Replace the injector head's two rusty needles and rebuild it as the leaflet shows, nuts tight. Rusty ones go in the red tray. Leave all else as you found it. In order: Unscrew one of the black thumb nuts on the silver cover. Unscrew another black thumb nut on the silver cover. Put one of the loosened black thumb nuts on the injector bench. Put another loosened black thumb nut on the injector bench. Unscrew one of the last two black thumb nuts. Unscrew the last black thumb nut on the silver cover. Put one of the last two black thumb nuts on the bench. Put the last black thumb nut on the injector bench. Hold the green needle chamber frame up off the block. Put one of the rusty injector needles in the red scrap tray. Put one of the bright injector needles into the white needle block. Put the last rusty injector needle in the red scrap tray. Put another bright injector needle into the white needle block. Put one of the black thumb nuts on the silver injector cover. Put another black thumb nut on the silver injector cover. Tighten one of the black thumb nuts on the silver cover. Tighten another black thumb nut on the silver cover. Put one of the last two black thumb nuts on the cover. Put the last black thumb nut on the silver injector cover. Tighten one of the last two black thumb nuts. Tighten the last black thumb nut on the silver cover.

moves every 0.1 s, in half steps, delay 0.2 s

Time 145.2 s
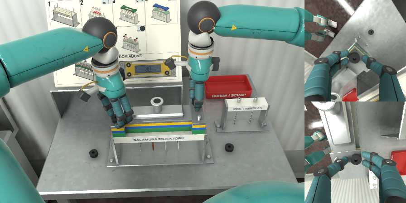C542 R523620390500600500528500596031t500476645i512523647m488524647e598574388 L470620377500600500454500589031t500524645i512477647m488476647e422557320

R500500500500616500500 L500500500500616500500e496510502
R499500502500618500500 L500500500500616500500
R499500502500618500500 L503500500500618500500
R499500502498616499500e500482497 L501502498500616500500
R502500501498618499500 L501500498500616500500
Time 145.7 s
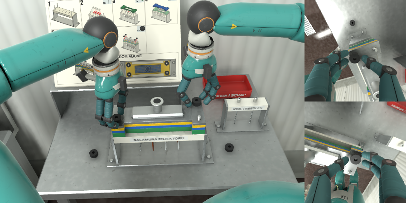C542 R523620390500600500598500517031t500476645i512523647m488524647e598571387 L471620377500600500560500580031t500524645i512477647m488476647e421561322

R500500500500618500500 L501500498500616500500
R500500500501616498500 L500500500500618500500e494514500
R502500501498616499500 L500500500500618500500
R500500500498618499500 L498500499500618500500
R502500501498618499500e501478493 L500502497498616499500
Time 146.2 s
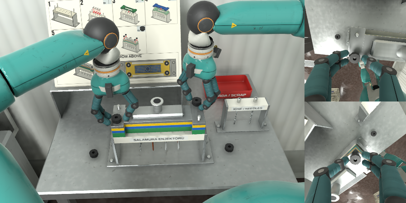C542 R523620390500600500559500420031t500476645i512523647m488524647e598567386 L471619377500600500598500482031t500524645i512477647m488476647e420566322

R500498500500618500500 L500500500498616499500
R500498500500616500500 L500500500500616500500e499506502
R503500500498618499500 L498502499500618500500
R503500500498616499500t500504500i500496500m500496500 L498500499500616500500t500496500i500504500m500504500
R501500498500616500500t500505500i500495500m500495500 L500500500500616500500t500495500i500505500m500505500
